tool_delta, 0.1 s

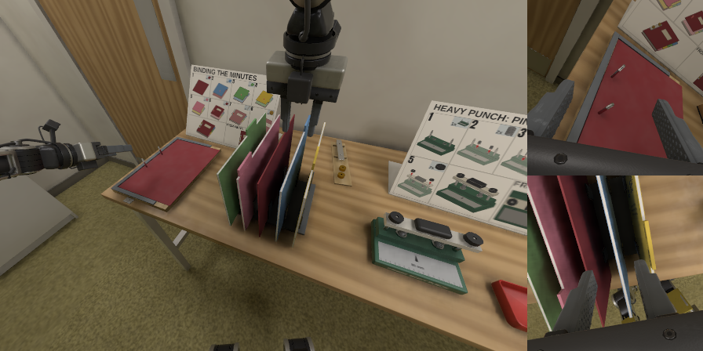R 68 190 325, 5 99 14, 94 0 -34, 39. L -476 375 491, 38 48 79, 91 -37 -21, 80. Base. Camera 492, 0 71 71, 100 0 0

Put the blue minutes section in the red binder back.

R500500509500500500496 L500500500500500500500 B500500500
